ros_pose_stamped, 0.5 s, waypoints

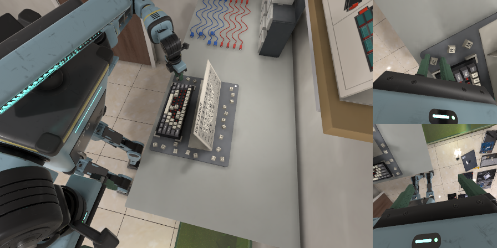R 344 -262 335, 0 0 -100, 0 -100 0, 110. L 323 414 28, 9 11 -99, 77 -64 0, 26. Base. Camera 530 -233 770, -12 46 -88, 97 24 -1
right_pose: {position: {x: 0.3437, y: -0.2618, z: 0.3348}, orientation: {x: 1.000, y: 0.000, z: 0.001, w: 0.000}}
right_gripper: {position: 0.1100}
left_pose: {position: {x: 0.3232, y: 0.4138, z: 0.0281}, orientation: {x: -0.902, y: -0.426, z: -0.065, w: 0.032}}
left_gripper: {position: 0.0262}
base: {forward: 0.0000, left: 0.0000, turn_left: 0.000}

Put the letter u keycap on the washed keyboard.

left_pose: {position: {x: 0.3232, y: 0.4139, z: 0.0271}, orientation: {x: -0.902, y: -0.426, z: -0.067, w: 0.029}}
left_gripper: {position: 0.0092}
base: {forward: -0.0001, left: 0.0000, turn_left: 0.000}
